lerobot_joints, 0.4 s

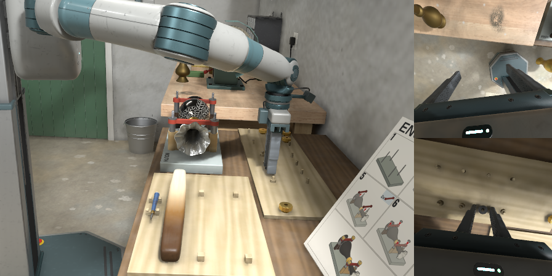R joints 87 56 -103 90 -92 74 49, 625 -415 829, 0 0 -100, -25 -97 0, 38. L joints 106 70 -80 138 112 -102 71, 380 331 1078, 0 0 -100, 0 -100 0, 128. Torso joints 687. Base. Camera 180 -1302 1237, 27 91 -33, 96 -26 5
{"right_j1.pos": 87.2, "right_j2.pos": 55.6, "right_j3.pos": -103.4, "right_j4.pos": 90.2, "right_j5.pos": -91.6, "right_j6.pos": 74.2, "right_j7.pos": 49.3, "right_grip.pos": 30, "left_j1.pos": 105.7, "left_j2.pos": 69.6, "left_j3.pos": -80.3, "left_j4.pos": 137.8, "left_j5.pos": 112.1, "left_j6.pos": -101.9, "left_j7.pos": 71.1, "left_grip.pos": 100, "t1.pos": 687.4, "forward.pos": 0.0, "left.pos": 0.0, "turn_left.pos": 0.0}

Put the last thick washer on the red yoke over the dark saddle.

{"right_j1.pos": 87.2, "right_j2.pos": 55.5, "right_j3.pos": -103.4, "right_j4.pos": 90.1, "right_j5.pos": -91.6, "right_j6.pos": 74.2, "right_j7.pos": 49.2, "right_grip.pos": 25, "left_j1.pos": 105.7, "left_j2.pos": 69.6, "left_j3.pos": -80.3, "left_j4.pos": 137.8, "left_j5.pos": 112.1, "left_j6.pos": -101.9, "left_j7.pos": 71.1, "left_grip.pos": 100, "t1.pos": 687.3, "forward.pos": 0.0, "left.pos": 0.0, "turn_left.pos": 0.0}
